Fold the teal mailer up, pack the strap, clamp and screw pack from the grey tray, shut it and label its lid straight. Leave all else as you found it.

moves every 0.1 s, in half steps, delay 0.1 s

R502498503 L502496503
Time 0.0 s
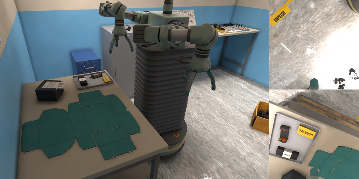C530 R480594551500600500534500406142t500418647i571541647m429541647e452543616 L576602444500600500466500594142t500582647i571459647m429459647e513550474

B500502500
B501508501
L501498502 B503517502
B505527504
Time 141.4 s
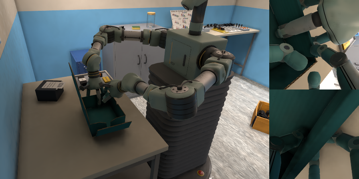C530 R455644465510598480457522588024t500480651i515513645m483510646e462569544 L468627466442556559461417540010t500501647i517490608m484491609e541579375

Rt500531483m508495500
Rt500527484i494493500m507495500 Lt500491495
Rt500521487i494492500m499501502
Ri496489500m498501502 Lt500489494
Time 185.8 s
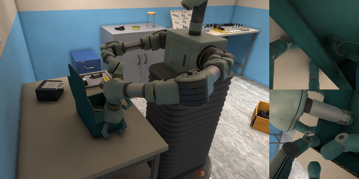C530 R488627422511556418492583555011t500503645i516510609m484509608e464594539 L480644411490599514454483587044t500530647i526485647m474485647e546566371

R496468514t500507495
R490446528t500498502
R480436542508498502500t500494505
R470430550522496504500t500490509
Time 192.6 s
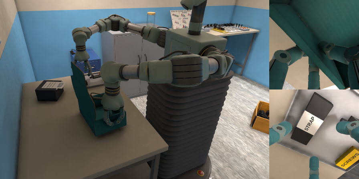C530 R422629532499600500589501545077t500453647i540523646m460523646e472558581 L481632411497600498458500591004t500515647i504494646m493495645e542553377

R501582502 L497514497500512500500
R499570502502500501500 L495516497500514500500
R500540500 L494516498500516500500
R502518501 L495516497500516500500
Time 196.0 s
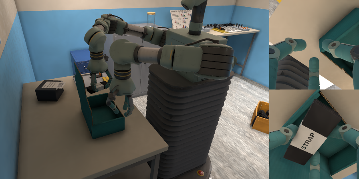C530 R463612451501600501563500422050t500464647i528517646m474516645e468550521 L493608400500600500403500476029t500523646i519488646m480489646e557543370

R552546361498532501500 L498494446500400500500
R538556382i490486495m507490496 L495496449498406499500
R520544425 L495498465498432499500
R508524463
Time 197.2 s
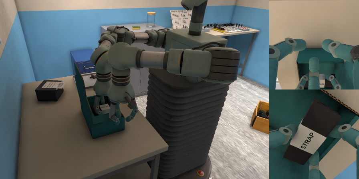C530 R473622421500600500543500410051t500463647i529516646m473515646e479559492 L492608388500600500443500418029t500523646i519488646m480489646e560544368

hold
hold
hold
Rm505489497
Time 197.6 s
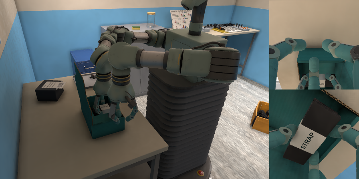C530 R473622422500600500543500410051t500463647i528516646m473515646e479559493 L492607389500600500443500418029t500523646i519488646m480489646e560544368

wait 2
R493536502
R487576503500502500500
R485604502
R489602503
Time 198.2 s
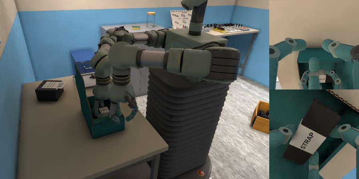C530 R471629422500600500543500410051t500463647i528516646m473515646e479562492 L492607389500600500443500418029t500523646i519488646m480489646e560544368

R495578503
R499556504
R501530502
hold
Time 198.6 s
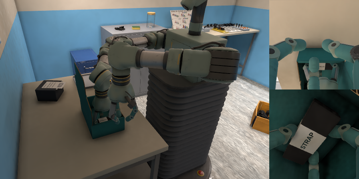C530 R470642422500600500542500409051t500463647i528516646m473515646e478572492 L492607389500600500443500418029t500523646i519488646m480489646e560544368

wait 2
Rt500513497i492492497m504494498 L501498502
Rt500505499i498497499m501497499
Rt500499500i501500500m499500500
Rt500498500i502501500m498501500
Rt500497500i503501500m497501500
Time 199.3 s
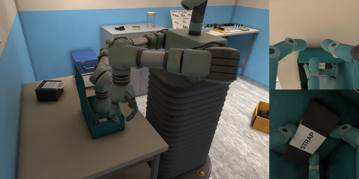C530 R470643422500600500542500409053t500461647i529517646m472516646e478573491 L492607389500600500443500418029t500523646i519488646m480489646e560544368

Rt500496500i504501500m496502500
Rt500491499i510505500m489506500
Rt500495499i508505500
Rt500499500
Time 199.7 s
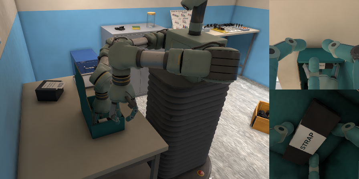C530 R470643422500600500542500409064t500456647i534519646m468518646e478573491 L492607389500600500443500418029t500523646i519488646m480489646e560544368

hold
hold
Rm500500501
R501488504
R500456506
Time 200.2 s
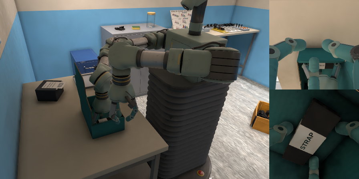C530 R470643422500600500542500409074t500455647i539522646m461522646e478573491 L492607389500600500443500418029t500523646i519488646m480489646e560544368

R501414513
R497370532
R493344558500496500500
R485346595500476500500
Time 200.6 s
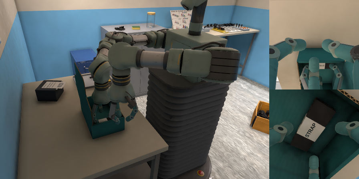C530 R469630424500600500542500409074t500455647i539523646m461522647e477566493 L492607388500600500443500418029t500523646i519488646m480489646e560544368

R479366631501454498500
R475408663501434498500
R472442681501426498500
R469472691500424500500
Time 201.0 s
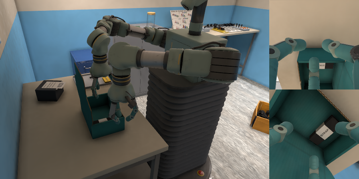C530 R466609444500600499563499423074t500455647i539523646m461522647e471550512 L492607389500600500443500418029t500523646i519488646m480489646e560544368

R468488694502424501500
R468496696502422501500
R468498696502422499500
R468498696502422499500
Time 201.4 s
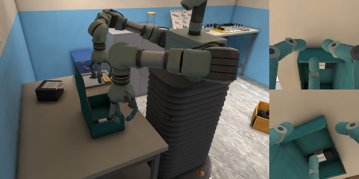C530 R460607476500600500590500456074t500455647i539523646m461522647e467546543 L492607389500600500443500418029t500523646i519488646m480489646e560544368

R468500694502424499500
R468500694502424501500
R469502693500422500500
R469510693500422500500e567518651
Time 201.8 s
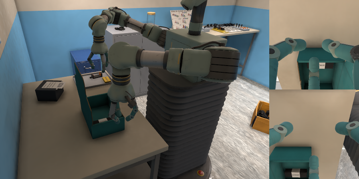C530 R455607508500600500600500498074t500455647i539523646m461522647e472546572 L492607389500600500443500418029t500523646i519488646m480489646e560544368

R470524689500422500500
R472548683502424501500
R473572671502428501500
R476592649502448501500
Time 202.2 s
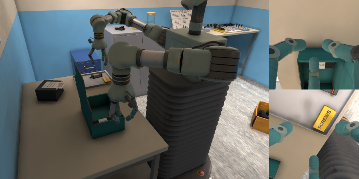C530 R449612538500600499592500540074t500455647i539523646m461522647e483551597 L492607389500600500443500418029t500523646i519488646m480489646e560544368

R480596619
R490572576
hold
hold
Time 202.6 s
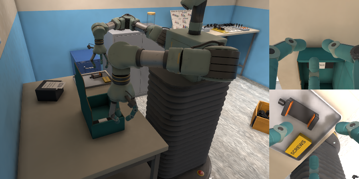C530 R446627557501600500583500555074t500455647i539523646m461522647e492561610 L492607389500600500443500418029t500523646i519488646m480489646e560544368

hold
R502496499
hold
R502506499t500509500i493496501m508496500
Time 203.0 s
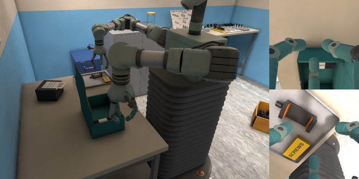C530 R446627558500600500583500555074t500455647i539523646m461522647e493562611 L492607389500600500443500418029t500523646i519488646m480489646e560544368

R503520497500502500500t500512500i490494501m511494500
R505534497500504500500t500512500i490494500m511494500
R505540497499506502500t500504499i495497499m506497499
R505540497t500513496i484491494m516491494
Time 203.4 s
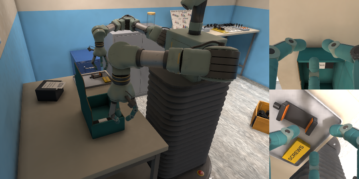C530 R446630558500600500584500555053t500466647i531518647m470517647e492563610 L492607389500600500443500418029t500523646i519488646m480489646e560544368

R504536499t500504499i496498499m504498499
R502530499t500509498i490494497m510494497
R502524499t500495502i505503503m494504503
R502520499
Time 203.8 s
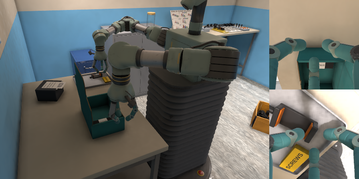C530 R446638557500600500585500553031t500475645i520512644m481511644e492565610 L492607389500600500443500418029t500523646i519488646m480489646e560544368

R502516499m493504502
R502512501
hold
hold
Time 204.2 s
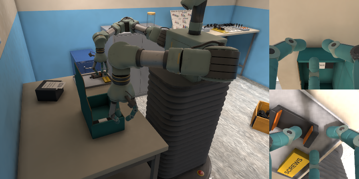C530 R446641557500600500585500553044t500469646i526515647m474515646e491566610 L492607389500600500443500418029t500523646i519488646m480489646e560544368

hold
Ri501500500
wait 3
R503496497
R505496495
hold
hold
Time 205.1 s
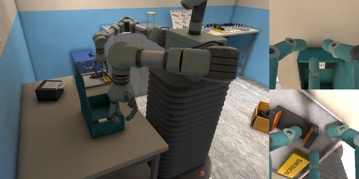C530 R446641557500600500585500553045t500469646i527515647m474515646e491566610 L492607389500600500443500418029t500523646i519488646m480489646e560544368

hold
hold
Rt500505500i495498500m504498500
hold
Rt500505500i495497500m504498500
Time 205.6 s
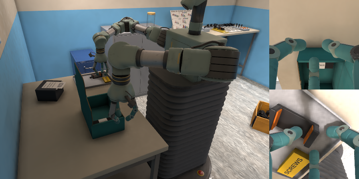C530 R447641557500600500585500553041t500472647i525514647m475515646e491566610 L492607389500600500443500418029t500523646i519488646m480489646e560544368

Rt500505500i495497500m504497500
Rt500505500i495497500m504497500
Rt500505500i495497500m504497500
Rt500505500i495497500m504498500
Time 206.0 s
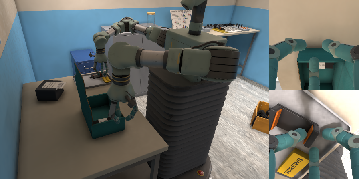C530 R447641557500600500585500553029t500478646i519511647m480511646e491566610 L492607389500600500443500418029t500523646i519488646m480489646e560544368

Rt500505500i495497500m504498500
Rt500505500i495497500m504498500
Rt500505500i495497500m504498500
Rt500501500i497498499m504498500
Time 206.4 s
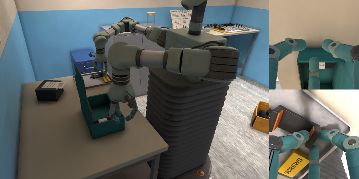C530 R447641557500600500585500553017t500484647i514508647m484509647e491566610 L492607389500600500443500418029t500523646i519488646m480489646e560544368

Rt500499500i500499499m504497500
Rt500507497i492495495m506496496
Rt500514493i485491491m512492492
Rt500518491i480488487m518489488
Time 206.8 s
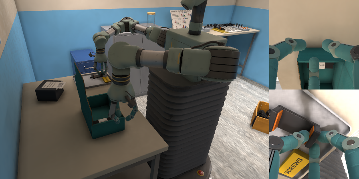C530 R447641557500600500585500553011t500485647i510507646m489507646e491566610 L492607389500600500443500418029t500523646i519488646m480489646e560544368

Ri484488489m515489490
R502482499i489488491m511490492
R502456499i489487492m510490493
R503416488m509490493
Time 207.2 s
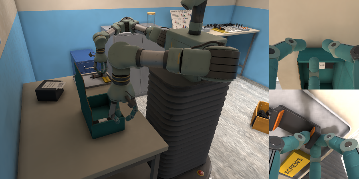C530 R447640557500600500585500553006t500486646i505507644m493507643e491566610 L492607389500600500443500418029t500523646i519488646m480489646e560544368

R509376475500502500500
R516354448t500517491i490486491m509489493
R524354417502504499500e468426450
R533376385502504499500e453420427
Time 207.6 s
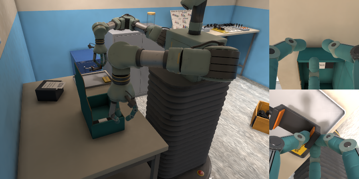C530 R447625554499600500585501552006t500485646i505506644m492506644e491561609 L492607389500600500443500418029t500523646i519488646m480489646e560544368

R540408358502506499500i491486491m508489493e441424405
R545442340500506500500e435438389
R548470331500506500500
R547488326498506499500i492485491
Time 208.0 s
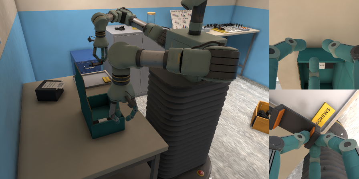C530 R454607530500600501587500550005t500485646i505506644m492506644e483549596 L492607389500600500443500418029t500523646i519488646m480489646e560544368

R547496324498506499500
R543498323498506499500
R541498323498506499500t500518490i493485492m507489494
R538498322498506499500
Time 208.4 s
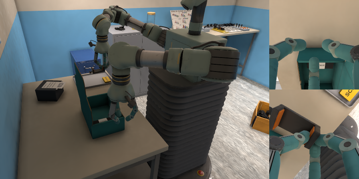C530 R460606505500600501588500547005t500485646i505506644m492506644e473544573 L492607389500600500443500418029t500523646i519488646m480489646e560544368

R535498323498506499500
R529504323498506501500
R524516326i494484492m506489494
R517538337499504502500
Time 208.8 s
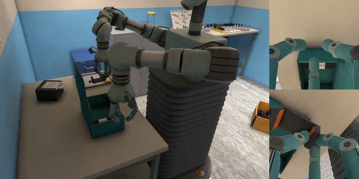C530 R465606475500600501590500544005t500485646i505506644m492506644e468543545 L492607389500600500443500418029t500523646i519488646m480489646e560544368

R510558356
R506560394i495484492m505489495
R502542440498500499500
hold
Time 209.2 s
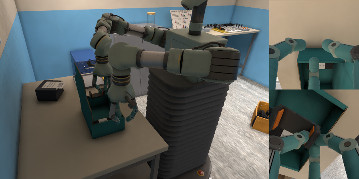C530 R467616448500600502591500542006t500485647i506505644m492506644e469548520 L492608388500600500443500418029t500523646i519488646m480489646e560544368

Rt499519489i495484493m504489495
R501496504498500501500
hold
hold
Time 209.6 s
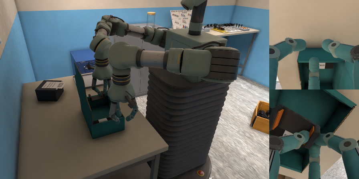C530 R467617447500600501591500542006t500485646i506505644m492505644e469550517 L492607389500600500443500418029t500523646i519488646m480489646e560544368

R494540498
R488582497
R488614497
R490612497
